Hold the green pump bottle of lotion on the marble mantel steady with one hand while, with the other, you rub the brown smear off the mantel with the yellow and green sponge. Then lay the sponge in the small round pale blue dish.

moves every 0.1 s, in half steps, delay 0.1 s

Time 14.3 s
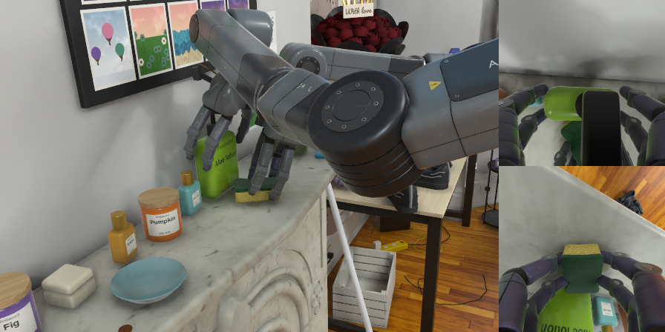C521 R498599480464593498504500400046t522468677i522533676m478533676r478467677e624552510 L475577490468589532548486586112t522569676i522437676m478434676r478565676e529539369

R483502466
R497502492
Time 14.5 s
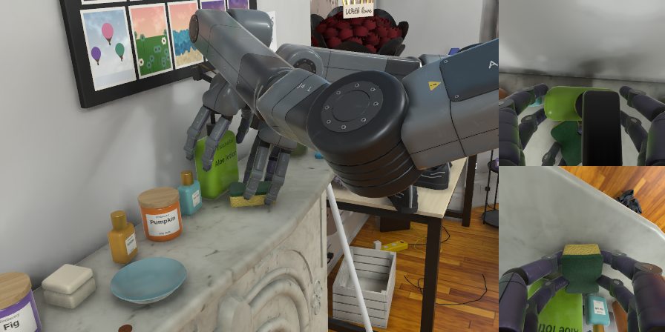C521 R496599475464593499504500400046t522468677i522533676m478533676r478467677e620552507 L475577490468589532548486586112t522569676i522437676m478434676r478565676e529539369

R514502517r500503499
R525502539t500503499
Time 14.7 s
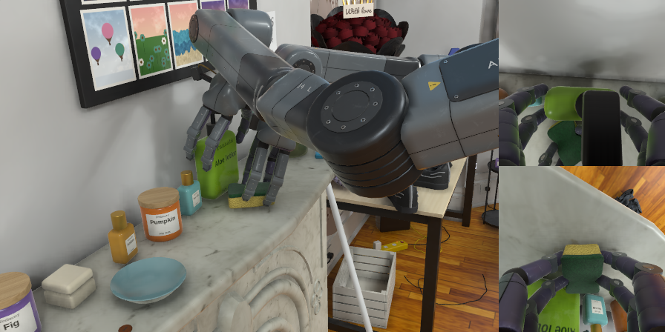C521 R497599477464593499504500400047t522468677i522534676m478533676r478467677e621552508 L475577490468589532548486586112t522569676i522437676m478434676r478565676e529539369

R529502548
R525502546
